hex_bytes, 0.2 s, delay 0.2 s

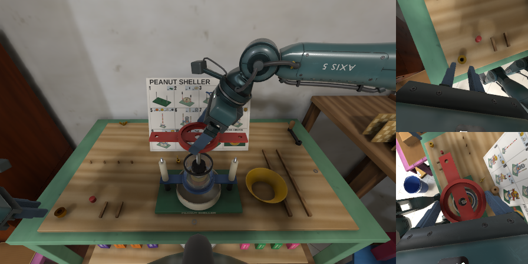R 3 274 322, -49 86 9, 17 0 99, 102. L -433 455 218, 21 91 37, 86 1 -52, 29. Base. Head 0 40. Camera 549, 0 64 77, 100 0 0

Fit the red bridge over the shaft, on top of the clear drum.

7908018BD80080080015C800800800800800800BC2800800800800800
